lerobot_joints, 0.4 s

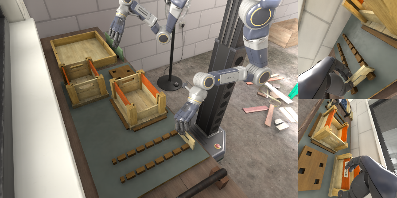R joints 53 26 -18 104 50 -103 -84, 455 -349 1027, 36 -19 -91, 46 89 0, 61, tips 15 9 124, 24 84 126, 6 84 125, -10 40 66, -22 39 60. L joints -35 -17 29 110 -16 -60 6, 398 278 861, 0 35 -94, -100 0 0, 6, tips 15 -34 124, 24 -55 126, 6 -56 125, -10 -40 66, -22 -39 59. Torso joints 678. Base. Camera 783 668 1550, -34 -65 -68, -88 48 -1
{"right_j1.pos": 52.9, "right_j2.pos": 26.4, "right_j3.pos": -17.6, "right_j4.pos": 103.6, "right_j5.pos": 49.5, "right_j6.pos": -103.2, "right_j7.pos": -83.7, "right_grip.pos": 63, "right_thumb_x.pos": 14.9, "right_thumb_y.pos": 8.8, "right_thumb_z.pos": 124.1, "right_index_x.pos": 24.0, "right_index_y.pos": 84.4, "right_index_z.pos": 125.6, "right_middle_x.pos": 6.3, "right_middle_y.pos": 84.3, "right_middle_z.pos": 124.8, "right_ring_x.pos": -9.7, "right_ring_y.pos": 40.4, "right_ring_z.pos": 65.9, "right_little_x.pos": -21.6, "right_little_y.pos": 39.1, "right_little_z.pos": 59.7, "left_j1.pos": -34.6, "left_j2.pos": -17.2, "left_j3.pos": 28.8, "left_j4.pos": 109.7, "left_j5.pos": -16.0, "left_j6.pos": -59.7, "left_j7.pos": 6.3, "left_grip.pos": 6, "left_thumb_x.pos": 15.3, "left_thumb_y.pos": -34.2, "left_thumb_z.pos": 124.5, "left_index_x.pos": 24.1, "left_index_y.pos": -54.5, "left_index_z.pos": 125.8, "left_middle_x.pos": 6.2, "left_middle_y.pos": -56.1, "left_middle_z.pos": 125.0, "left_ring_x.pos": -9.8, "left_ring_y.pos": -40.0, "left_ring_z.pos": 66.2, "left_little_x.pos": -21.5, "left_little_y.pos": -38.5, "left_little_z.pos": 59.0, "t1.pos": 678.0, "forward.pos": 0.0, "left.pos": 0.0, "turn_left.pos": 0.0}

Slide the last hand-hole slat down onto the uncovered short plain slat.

{"right_j1.pos": 52.9, "right_j2.pos": 26.4, "right_j3.pos": -17.6, "right_j4.pos": 103.6, "right_j5.pos": 49.5, "right_j6.pos": -103.2, "right_j7.pos": -83.7, "right_grip.pos": 63, "right_thumb_x.pos": 15.0, "right_thumb_y.pos": 8.9, "right_thumb_z.pos": 124.2, "right_index_x.pos": 23.9, "right_index_y.pos": 84.6, "right_index_z.pos": 125.7, "right_middle_x.pos": 6.2, "right_middle_y.pos": 83.6, "right_middle_z.pos": 124.7, "right_ring_x.pos": -9.7, "right_ring_y.pos": 39.9, "right_ring_z.pos": 66.3, "right_little_x.pos": -21.4, "right_little_y.pos": 39.1, "right_little_z.pos": 59.8, "left_j1.pos": -34.0, "left_j2.pos": -12.2, "left_j3.pos": 32.0, "left_j4.pos": 120.4, "left_j5.pos": -11.3, "left_j6.pos": -72.0, "left_j7.pos": -5.3, "left_grip.pos": 0, "left_thumb_x.pos": 16.3, "left_thumb_y.pos": -51.2, "left_thumb_z.pos": 119.5, "left_index_x.pos": 22.0, "left_index_y.pos": -49.5, "left_index_z.pos": 122.2, "left_middle_x.pos": 6.2, "left_middle_y.pos": -49.1, "left_middle_z.pos": 122.0, "left_ring_x.pos": -9.7, "left_ring_y.pos": -40.1, "left_ring_z.pos": 61.7, "left_little_x.pos": -20.5, "left_little_y.pos": -39.5, "left_little_z.pos": 56.0, "t1.pos": 678.1, "forward.pos": 0.0, "left.pos": 0.0, "turn_left.pos": 0.0}
